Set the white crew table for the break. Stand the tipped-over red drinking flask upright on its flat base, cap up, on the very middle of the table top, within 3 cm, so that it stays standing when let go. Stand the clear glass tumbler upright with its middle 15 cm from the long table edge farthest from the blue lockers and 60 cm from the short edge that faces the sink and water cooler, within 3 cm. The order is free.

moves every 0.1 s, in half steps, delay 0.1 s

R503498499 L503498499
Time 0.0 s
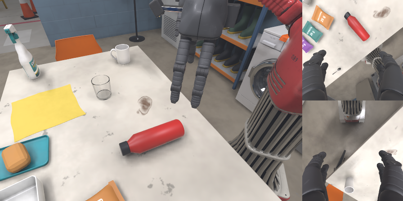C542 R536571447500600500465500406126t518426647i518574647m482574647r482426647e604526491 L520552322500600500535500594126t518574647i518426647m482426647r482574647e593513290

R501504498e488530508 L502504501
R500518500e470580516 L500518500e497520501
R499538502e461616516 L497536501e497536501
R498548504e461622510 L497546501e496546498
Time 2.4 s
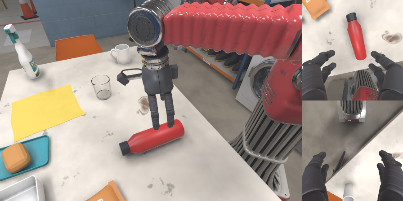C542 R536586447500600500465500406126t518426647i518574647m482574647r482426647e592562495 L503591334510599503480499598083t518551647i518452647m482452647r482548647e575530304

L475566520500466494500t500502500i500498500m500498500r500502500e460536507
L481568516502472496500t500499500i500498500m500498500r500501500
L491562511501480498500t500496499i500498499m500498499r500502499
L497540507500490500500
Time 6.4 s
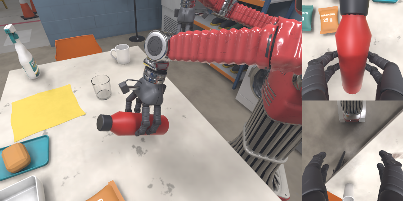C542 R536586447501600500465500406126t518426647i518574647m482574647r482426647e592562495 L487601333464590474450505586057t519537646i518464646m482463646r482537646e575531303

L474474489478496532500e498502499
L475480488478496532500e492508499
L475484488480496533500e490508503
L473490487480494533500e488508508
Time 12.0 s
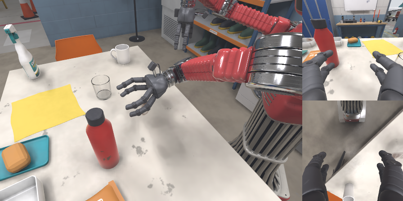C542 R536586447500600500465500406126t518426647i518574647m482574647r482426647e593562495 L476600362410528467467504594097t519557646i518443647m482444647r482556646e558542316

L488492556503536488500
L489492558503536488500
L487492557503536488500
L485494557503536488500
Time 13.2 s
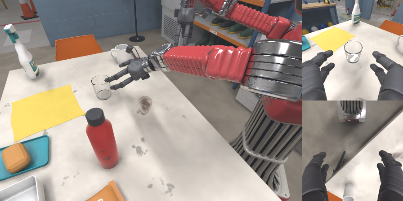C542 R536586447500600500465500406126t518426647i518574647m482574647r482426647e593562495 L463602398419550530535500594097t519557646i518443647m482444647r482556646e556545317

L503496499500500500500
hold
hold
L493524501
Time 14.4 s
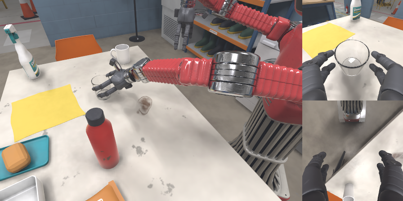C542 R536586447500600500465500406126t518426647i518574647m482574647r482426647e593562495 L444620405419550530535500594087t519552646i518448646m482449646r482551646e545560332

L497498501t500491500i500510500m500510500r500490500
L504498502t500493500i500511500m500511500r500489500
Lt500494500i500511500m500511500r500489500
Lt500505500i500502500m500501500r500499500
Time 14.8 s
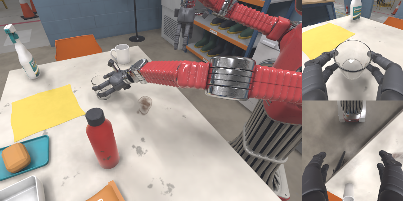C542 R536586447500600500465500406126t518426647i518574647m482574647r482426647e593562495 L443620405419550530535500594073t519545646i518456647m482457647r482542646e545561333

Lt500496500i500513499m500512499r500487499
Lt500486499i500525496m500524496r500475496
Lt500480498i500533493m500532493r500466493
L503496499
L510480491500496500500
L524464479500490500500
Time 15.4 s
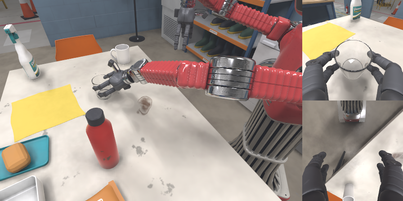C542 R536586447501600500465500406126t518426647i518574647m482574647r482426647e593562495 L444619404419550529534500594070t519544646i518458647m482460646r482542647e546560332

L543452457499478502500r500467492
L564454440499468502500
L574462431500462500500
L572474430500462500500
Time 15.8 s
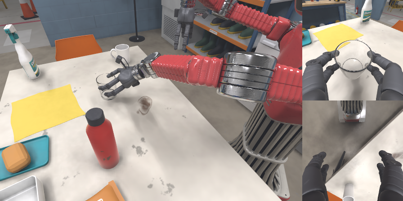C542 R536586447501600500465500406126t518426647i518574647m482574647r482426647e592562495 L456611392414550511513500599070t519544646i518458647m482460646r482542646e550553322

L571482432500462500500e519486465
L572484430500460500500
L572484430500460500500
L574486431500460500500
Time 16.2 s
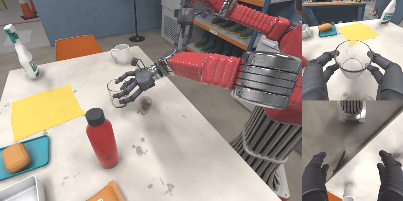C542 R536586447501600500465500406126t518426647i518574647m482574647r482426647e592562495 L471608377414550487485500599070t519544646i518458647m482460646r482542646e555549315

L575490429500460500500
L573492428500460500500e513494479
L570494429498460499500
L570494429498460499500
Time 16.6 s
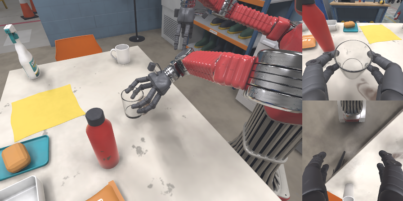C542 R536586447501600500465500406126t518426647i518574647m482574647r482426647e592562495 L486607361421550463458500591070t519544646i518458647m482460646r482542646e558547311

L573494428500460500500
L573496428500460500500e511502479
L570498429500462500500e511504479
L572500430500460500500e517482490
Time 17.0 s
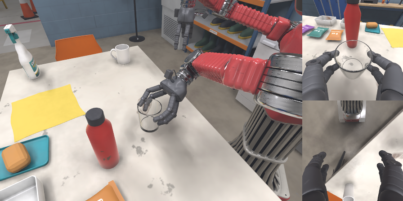C542 R536586447501600500465500406126t518426647i518574647m482574647r482426647e593562495 L502607345435550443434500575070t519544646i518458647m482460646r482542646e561547306

L572500430498460499500e523460501
L569500431498462499500e526456504
L570502429500460500500e529460499
L571504427500460500500e528468494
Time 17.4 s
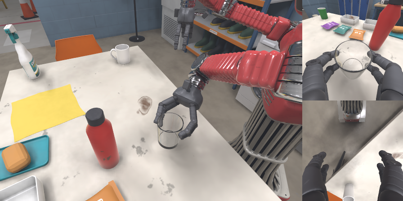C542 R536586447501600500465500406126t518426647i518574647m482574647r482426647e592562495 L517609330453550427416500554070t519544646i518458647m482460646r482542646e567539305

L571504427500460500500e529472492
L571508427500460500500e529472492
L569512431500460500500e526480489
L567516430501460498500e525486486
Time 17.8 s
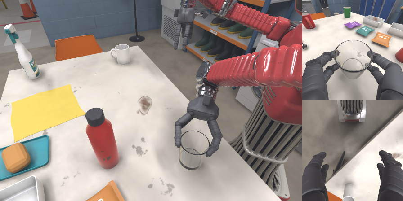C542 R536586447500600500465500406126t518426647i518574647m482574647r482426647e592562495 L533611314476550417404499527070t519544646i518458647m482460646r482542646e573533302

L556520443499468497500e516488493
L543522457498476499500e507498494
L524514478e500506496
L507504492500496500500e499504497
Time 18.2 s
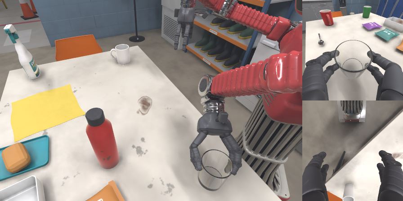C542 R536586447501600500465500406126t518426647i518574647m482574647r482426647e592562495 L542616304491549414401500510070t519544646i518458647m482460646r482542646e576533300

hold
hold
L502510501
L502524501
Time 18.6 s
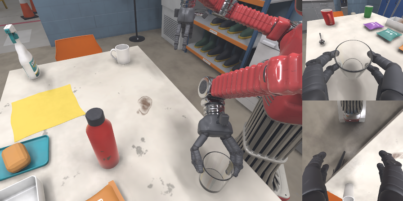C542 R536586447500600500465500406126t518426647i518574647m482574647r482426647e592562495 L543617304492550414400500510070t519544646i518458647m482460646r482542646e575533300

L500522500
L500512500
L502506501
hold
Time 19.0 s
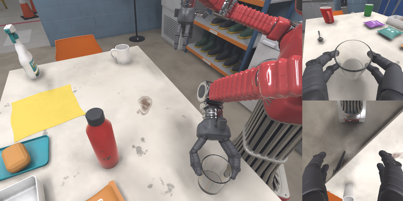C542 R536586447500600500465500406126t518426647i518574647m482574647r482426647e593562495 L542620304492549413400500510070t519544646i518458647m482460646r482542646e573535301

hold
L503504499t500491499i500516498m500516498r500483498
Lt500501500i500501500m500501500r500500501
L503502499i500499500m500499500r500501500
L503500499
Lt500501500i500499500m500499500
L503496499r500501500
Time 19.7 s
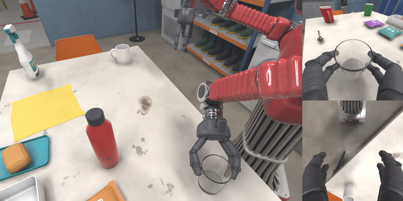C542 R536586447500600500465500406126t518426647i518574647m482574647r482426647e592562495 L542620304492550414400500510075t519547646i518456647m482458646r482544646e573535301

Lt500505500i500495500m500495500r500504500
L502494501t500507500i500492500m500489500r500510500
L501492503t499508500i500490500m500488500r500510500
L501492507
L504486517t500502500
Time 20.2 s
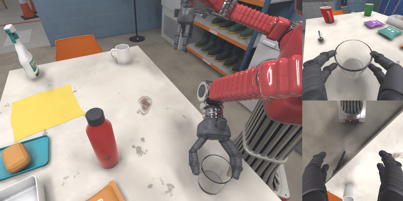C542 R536586447500600500465500406126t518426647i518574647m482574647r482426647e592562495 L542620305492550414400500510091t519554647i518448647m482447646r482553647e573534301

L504478528r500501500
L506462544
L508446559
L508436564
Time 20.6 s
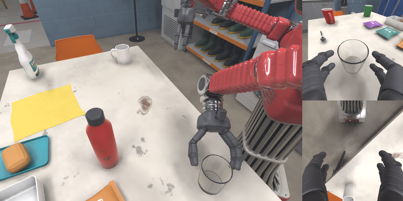C542 R536586447500600500465500406126t518426647i518574647m482574647r482426647e592562495 L543614313492550414400500510094t519555647i518445647m482445646r482555647e573530307

L507434561
L508432555
L507430552
L505436545
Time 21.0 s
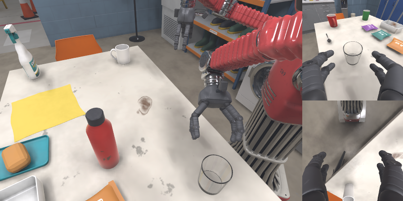C542 R536586447500600500465500406126t518426647i518574647m482574647r482426647e592562495 L545600326492550414400500510094t519555647i518445647m482445646r482555647e576521316

L505448536
L505468519e505492509
L504488506
hold
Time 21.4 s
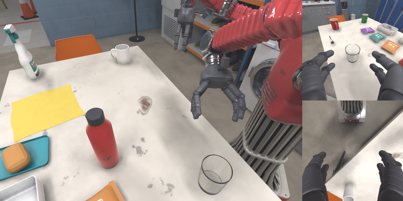C542 R536586447500600500465500406126t518426647i518574647m482574647r482426647e592562495 L545591332492550414400500510094t519555647i518445647m482445646r482555647e578519318

hold
hold
hold
hold
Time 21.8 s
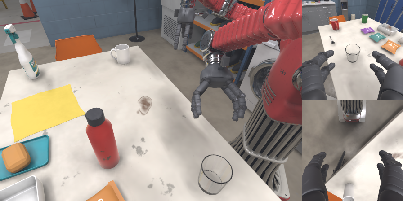C542 R536586447500600500465500406126t518426647i518574647m482574647r482426647e592562495 L545591332492550414400500510094t519555647i518445647m482445646r482555647e577519319

hold
hold
hold
hold
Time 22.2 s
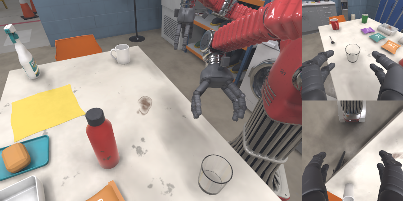C542 R536586447500600500465500406126t518426647i518574647m482574647r482426647e592562495 L545591332492550414400500510094t519555647i518445647m482445646r482555647e577519319

hold
hold
hold
hold
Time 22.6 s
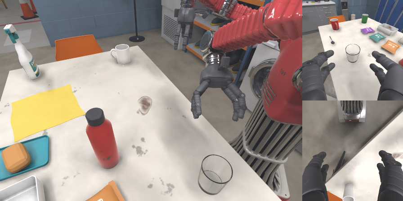C542 R536586447500600500465500406126t518426647i518574647m482574647r482426647e592562495 L545591332492550414400500510094t519555647i518445647m482445646r482555647e577519319

done
